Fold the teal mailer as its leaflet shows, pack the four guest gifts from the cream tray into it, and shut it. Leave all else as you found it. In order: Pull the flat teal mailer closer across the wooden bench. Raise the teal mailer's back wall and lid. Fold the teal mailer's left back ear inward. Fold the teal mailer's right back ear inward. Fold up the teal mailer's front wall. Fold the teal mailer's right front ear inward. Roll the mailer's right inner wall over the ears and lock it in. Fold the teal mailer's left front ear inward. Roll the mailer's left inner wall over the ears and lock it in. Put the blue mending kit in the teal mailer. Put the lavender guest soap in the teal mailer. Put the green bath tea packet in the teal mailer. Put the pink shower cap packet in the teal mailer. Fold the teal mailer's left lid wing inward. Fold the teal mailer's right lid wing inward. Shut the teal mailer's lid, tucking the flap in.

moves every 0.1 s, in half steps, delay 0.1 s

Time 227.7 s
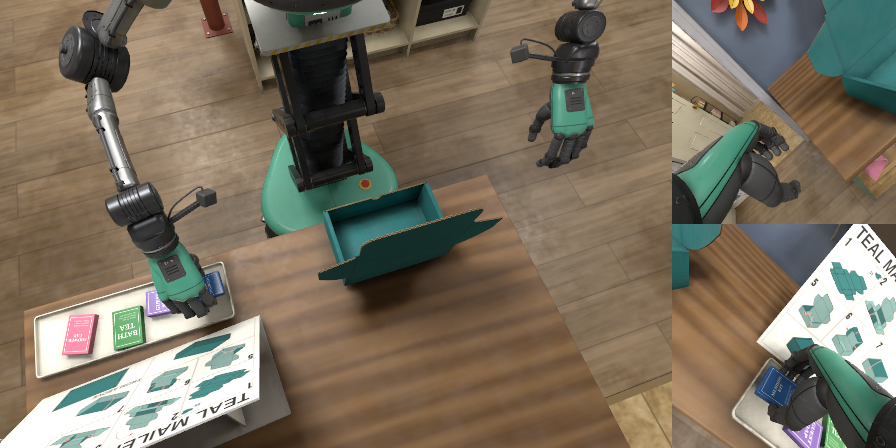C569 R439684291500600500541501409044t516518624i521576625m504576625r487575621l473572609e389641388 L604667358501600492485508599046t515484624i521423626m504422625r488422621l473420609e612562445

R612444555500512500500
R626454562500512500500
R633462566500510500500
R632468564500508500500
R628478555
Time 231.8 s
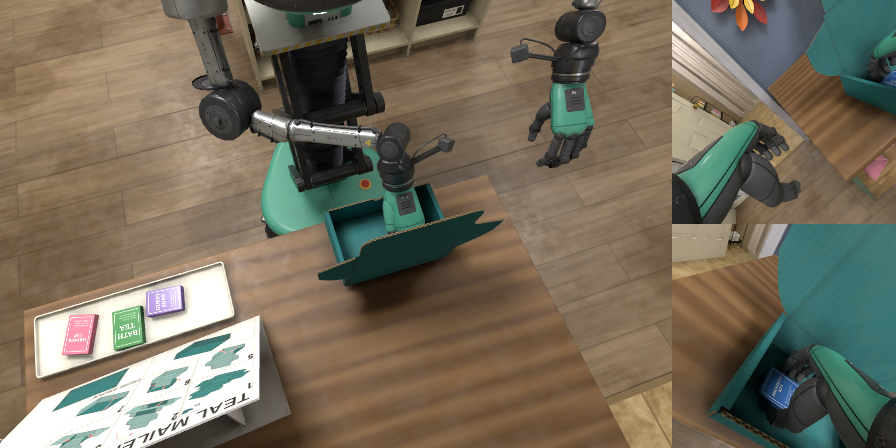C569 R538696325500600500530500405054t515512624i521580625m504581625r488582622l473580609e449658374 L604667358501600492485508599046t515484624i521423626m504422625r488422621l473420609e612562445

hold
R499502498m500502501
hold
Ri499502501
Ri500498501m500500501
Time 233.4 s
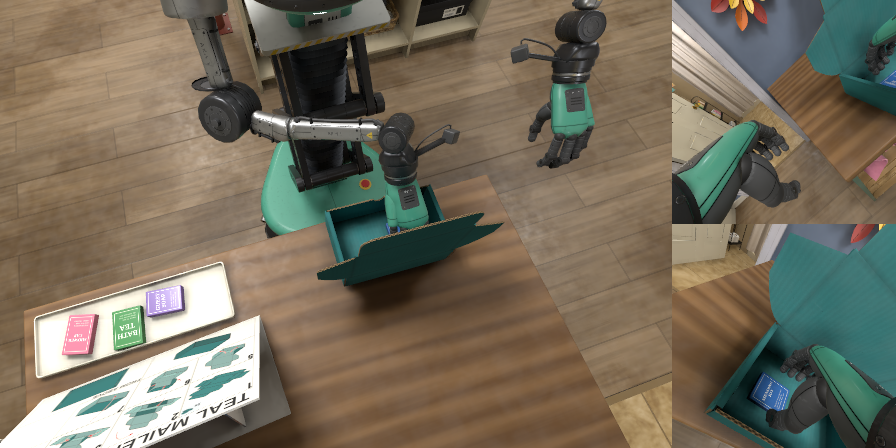C569 R538686324500600500530501405057t515510624i521582626m504583626r488583622l473585609e450656371 L604667358501600492485508599046t515484624i521423626m504422625r488422621l473420609e612562445

R446424517t500499500i500502500m500501500r500501500l499502500e463492482
R417450506e431494486
R397474489e412496493
R379492473r500501500e394496506
R366496464
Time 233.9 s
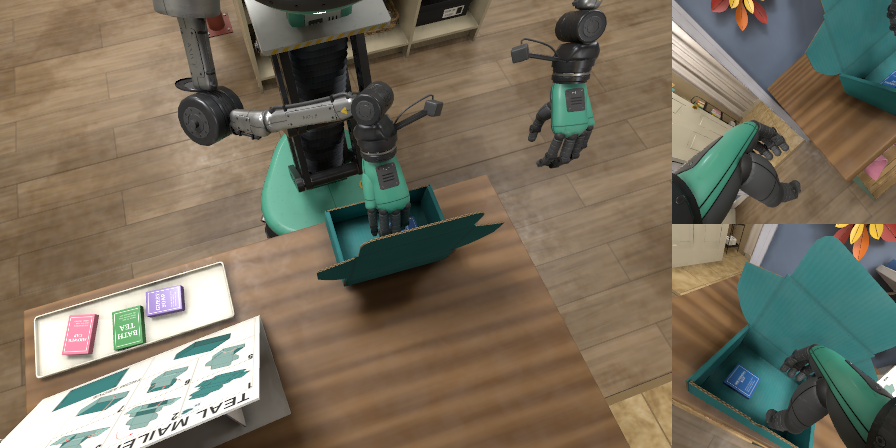C569 R523671325500600500530500405059t515510624i521584626m504584626r488584622l472587609e439655368 L604667358501600492485508599046t515484624i521423626m504422625r488422621l473420609e612562445

R353496461
R347498457
R346498455500502500500
R348500454
R352506453e387434542
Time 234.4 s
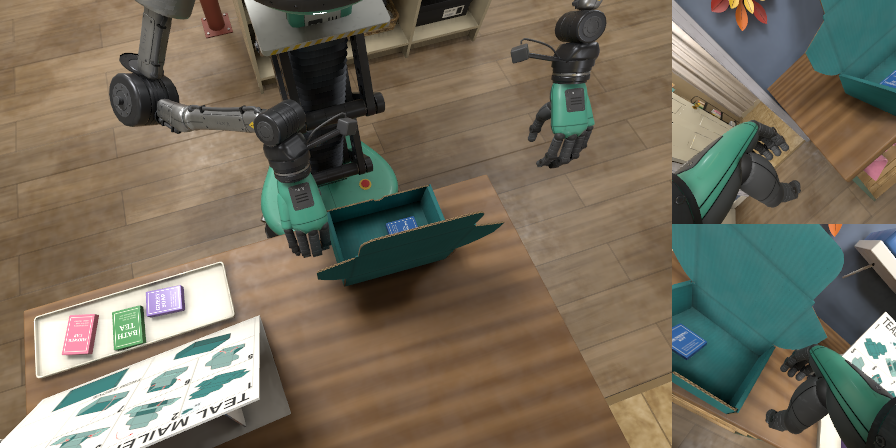C569 R487670315500600500530500405060t515510624i521584626m504584626r488585622l472587609e408649374 L604667358501600492485508599046t515484624i521423626m504422625r488422621l473420609e612562445

R355514446501504502500e402430540
R357522441501506502500
R358526438500506500500
R355526440500506500500
R355522440498508501500
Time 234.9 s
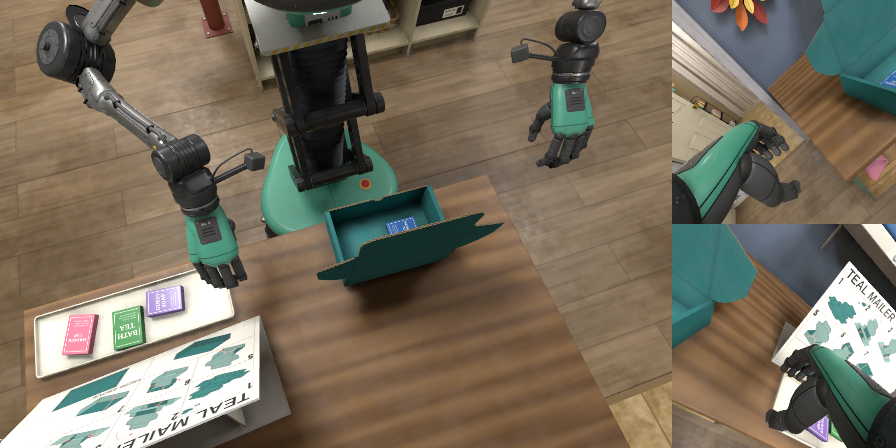C569 R451673301500600501527501404060t515510624i521584626m504584626r488585622l472587609e384633384 L604667358501600492485508599046t515484624i521423626m504422625r488422621l473420609e612562445

R361520444498508501500
R375522451500506500500
R405534463501504502500
R438544476499504503500
R471536489
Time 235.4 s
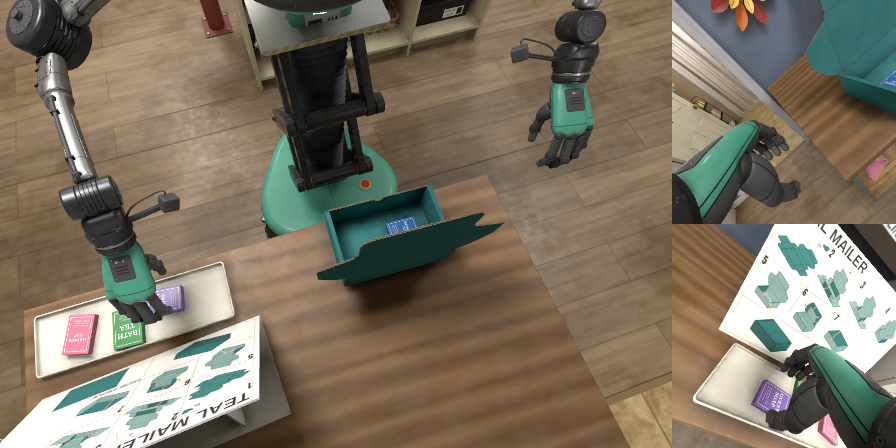C569 R419679287500600501522501403060t515510624i521584626m504584626r488585622l472587609e379626388 L604667358501600492485508599046t515484624i521423626m504422625r488422621l473420609e612562445

hold
hold
hold
R500500500
R500502500
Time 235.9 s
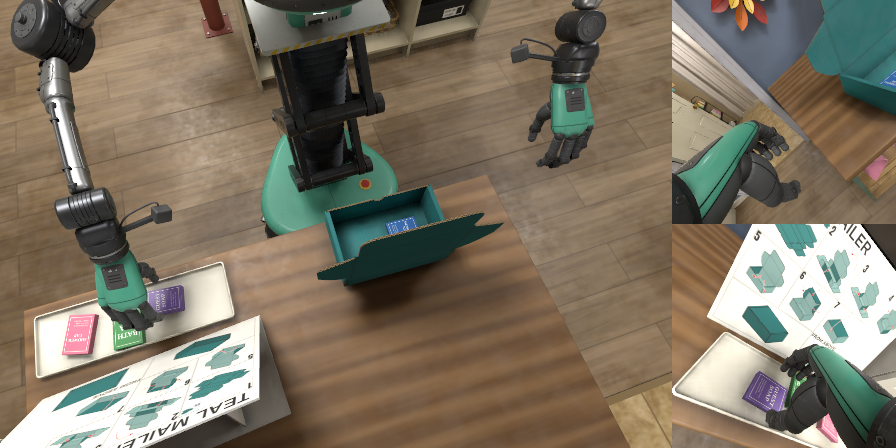C569 R416684286499600500521500402060t515510624i521584626m504584626r488585622l472587609e379627388 L604667358501600492485508599046t515484624i521423626m504422625r488422621l473420609e612562445

R502518499
R502538499
R503550501
R500546500t500502500i500499500m500498500r500498500l500497500
R500532500t500505500i500496500m500495500r500495500l500494500
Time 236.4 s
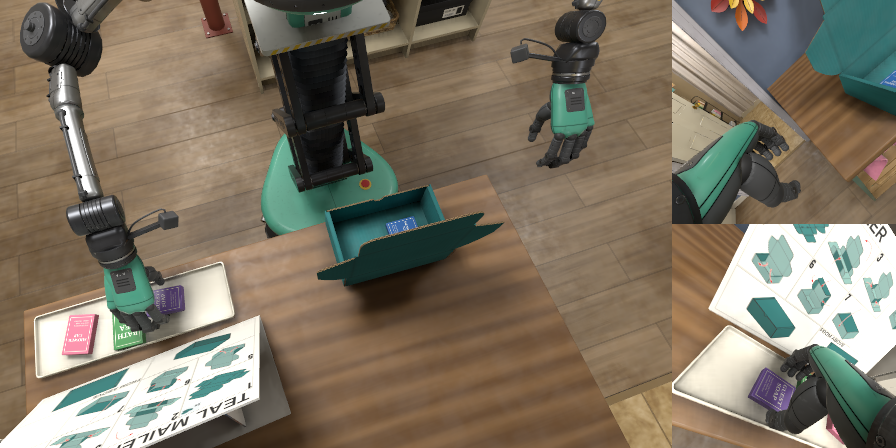C569 R416691286499600500521501402060t515510624i521584626m504584626r488585622l472587609e381630388 L604667358501600492485508599046t515484624i521423626m504422625r488422621l473420609e612562445

R500516500m500495500
R500504500t500505500i500496500m500495500r500495500l500495500
Rt500504500i500495500m500495500r500495500l500495500
Rt500504500i500495500m500495500r500495500l500494500
Rt500499500i500495500m500499500r500495500l500495500
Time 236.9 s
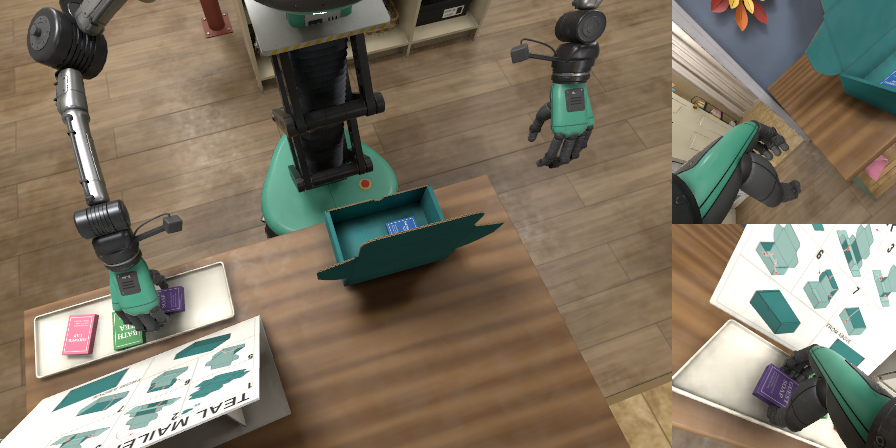C569 R416695286499600500521500402048t515515624i521578626m504578626r488578622l472578609e382632388 L604667358501600492485508599046t515484624i521423626m504422625r488422621l473420609e612562445

Ri500498500r500495500l500495500
Rt500505499i500498499m500498499r500499500l500498500
Rt500511499i500497499m500497499r500499500
Rt500514498i500494499m500496499r500497499
Rt500512499
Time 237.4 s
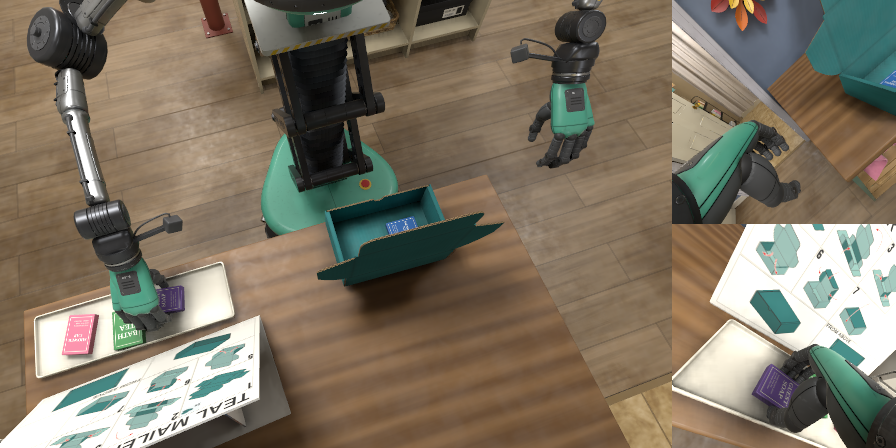C569 R416695286499600500521500402047t516515624i521576625m504576625r487575622l472573609e382632388 L604667358501600492485508599046t515484624i521423626m504422625r488422621l473420609e612562445

Ri500493499m500496499l500499500
hold
R500492500
R500476500t499512498
R505454502
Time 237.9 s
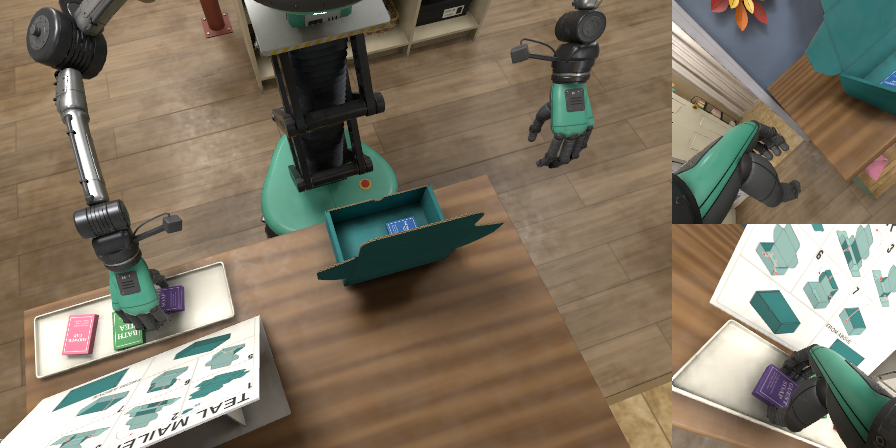C569 R416694286499600500521501402046t516515624i521576625m504575625r487574622l472572609e382632388 L604667358501600492485508599046t515484624i521423626m504422625r488422621l473420609e612562445

R513436505
R538432515500498500500
R573436528502496499500
R606450543502494499500
R631460553500492500500
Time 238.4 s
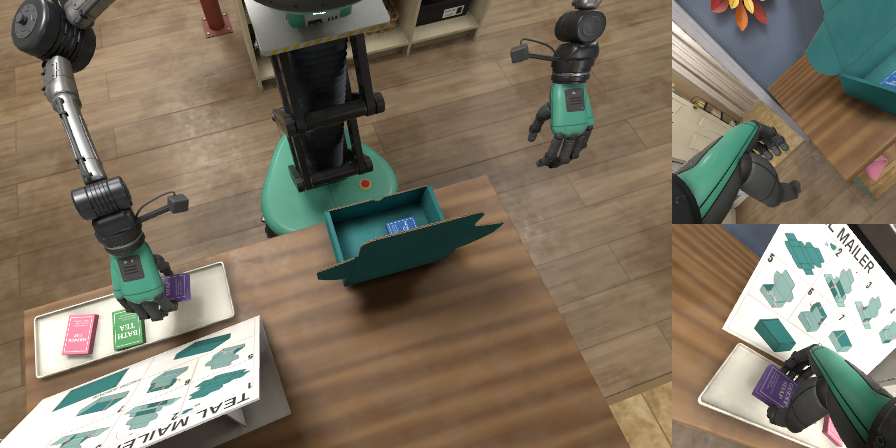C569 R426679290499600501523501403046t516515624i521576625m504575625r487574622l472572609e379627388 L604667358502600492485508599046t515484624i521423626m504422625r488422621l473420609e612562445

R643470559500492500500
R645470560500494500500
R644472561502494499500
R643474559502494499500
R638480554
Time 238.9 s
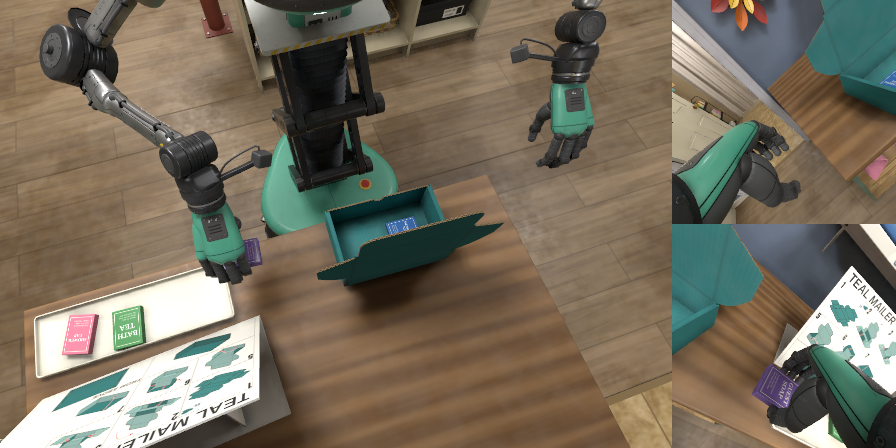C569 R461672305499600500528501404046t516515624i521576625m504575625r487574622l472572609e387635382 L604667358502600492485508599046t515484624i521423626m504422625r488422621l473420609e612562445

R635488547
R630496541
R627498535499498498500
R622500533
R616498530
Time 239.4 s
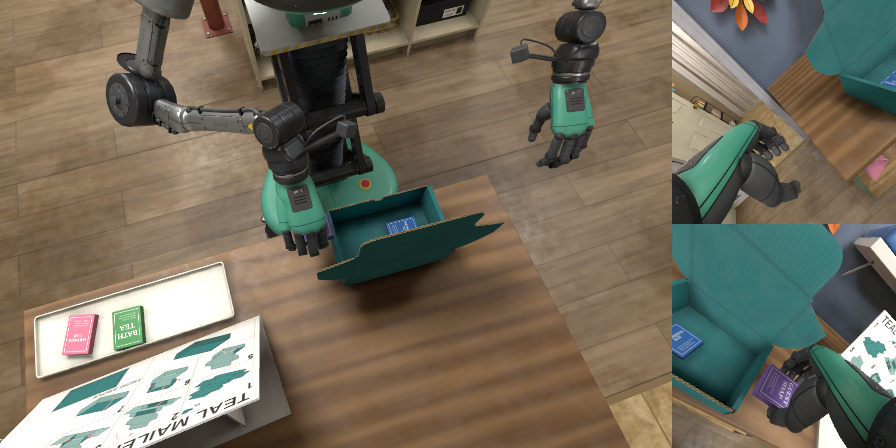C569 R494670316499600500529500404046t516515624i521576625m504575625r487574622l472572609e410649372 L604667358502600492485508599046t515484624i521423626m504422625r488422621l473420609e612562445

R605500526
R593500523
R568500517
R533498509
R508498503
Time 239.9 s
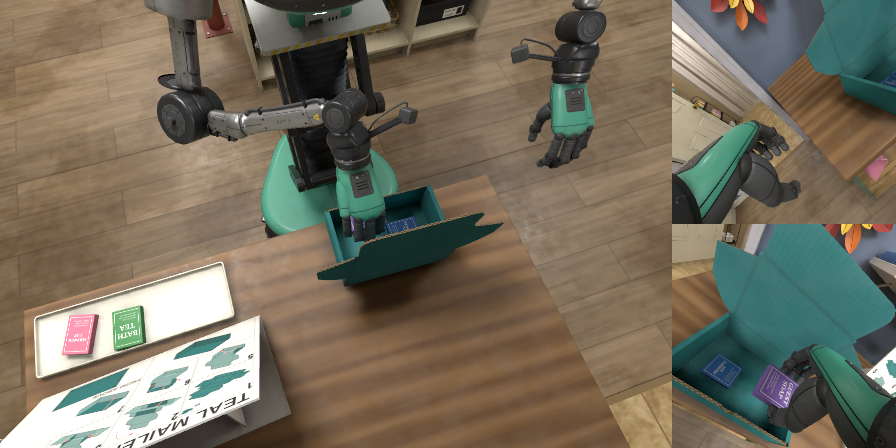C569 R516670322499600500529500404046t516515624i521576625m504575625r487574622l472572609e432654368 L605667358501600492485508599046t515484624i521423626m504422625r488422621l473420609e612562445

R498500501
hold
hold
hold
R502516486500502500500
R505534473
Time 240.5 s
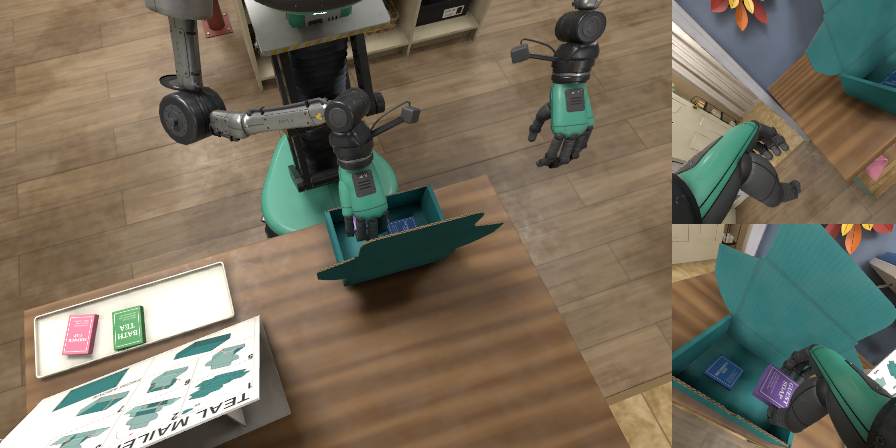C569 R516670322500600500529500404046t516515624i521576625m504575625r487574622l472572609e433654368 L604667358501600492485508599046t515484624i521423626m504422625r488422621l473420609e612562445

R507550472500504500500
R505560482
R501572493
R499578498500500500500e488508517
R498570501e491506513
